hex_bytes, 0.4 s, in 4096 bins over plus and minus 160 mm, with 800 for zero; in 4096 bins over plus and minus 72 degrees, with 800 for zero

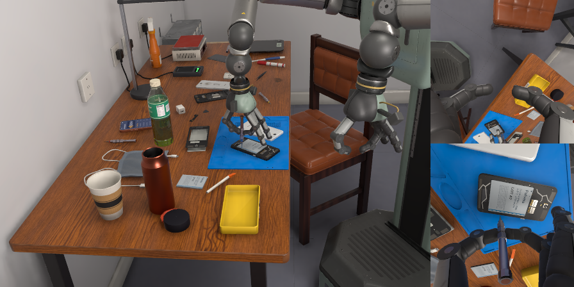R 28 702 1280, -1 100 -2, 89 0 -46, 5, tips 0 -13 129, 23 81 144, 0 10 131, -23 81 144. L 266 552 884, -17 98 -8, -91 -18 -37, 26, tips 0 23 129, 23 -102 129, 0 -21 131, -23 -102 129. Base. Camera 770, -4 49 87, 100 8 0

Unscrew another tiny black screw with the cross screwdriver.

7E67DF7F88267FCDB2FFF800800800800800800800800800800800800800800800800800800CA1800800800800800800800800800800800800800800800
